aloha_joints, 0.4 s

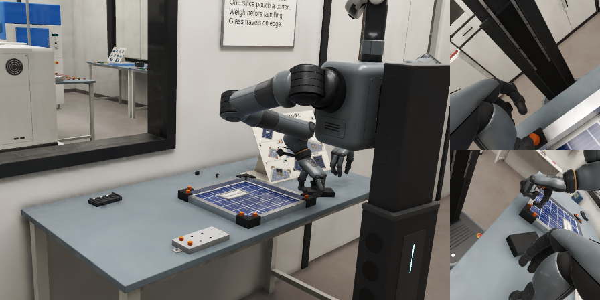R joints 71 90 -121 98 -25 44 54, 393 -323 76, 0 0 -100, -9 100 0, 39, tips 17 19 124, 26 75 125, 6 74 125, -13 40 66. L joints 69 26 -92 105 105 -68 -88, 297 -52 48, 0 0 -100, 99 16 0, 20, tips 17 -21 107, 26 -71 109, 6 -44 73, -13 -40 64. Torso joints 730. Base. Camera -882 1161 620, 80 -55 -24, -56 -83 4
[1.196, 0.460, -1.600, 1.827, 1.834, -1.179, -1.536, 0.21, 0.017, -0.021, 0.107, 0.026, -0.071, 0.109, 0.006, -0.044, 0.073, -0.013, -0.040, 0.064, 1.234, 1.576, -2.116, 1.716, -0.437, 0.775, 0.939, 0.41, 0.017, 0.019, 0.124, 0.026, 0.075, 0.125, 0.006, 0.074, 0.125, -0.013, 0.040, 0.066, 0.730, 0.000, 0.000, 0.000]

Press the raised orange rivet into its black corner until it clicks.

[1.175, 0.442, -1.620, 1.816, 1.808, -1.161, -1.532, 0.20, 0.017, -0.021, 0.107, 0.026, -0.071, 0.109, 0.006, -0.043, 0.075, -0.013, -0.040, 0.066, 1.233, 1.575, -2.116, 1.715, -0.436, 0.775, 0.938, 0.41, 0.017, 0.019, 0.124, 0.026, 0.075, 0.125, 0.006, 0.074, 0.125, -0.013, 0.040, 0.067, 0.730, 0.000, 0.000, 0.000]
